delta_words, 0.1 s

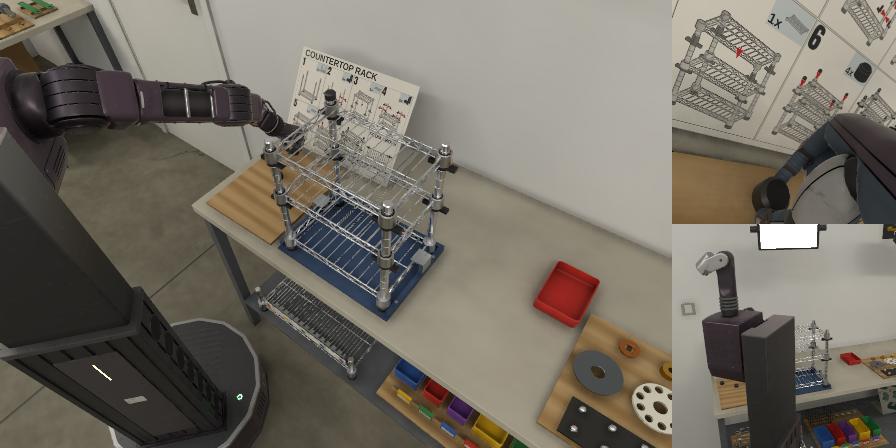R -183 888 1064, 0 100 0, 94 0 35, 13, tips 13 20 104, 13 55 105, 5 37 55, -8 34 50, -18 35 44. Base. Camera 934, -5 76 64, 100 6 0

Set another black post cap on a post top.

R right 16 up 42 near 3 tipnear 1 cw 1 tipright 1 close 13t501508498i501492498m500500500r500501499l500500499 B500500500
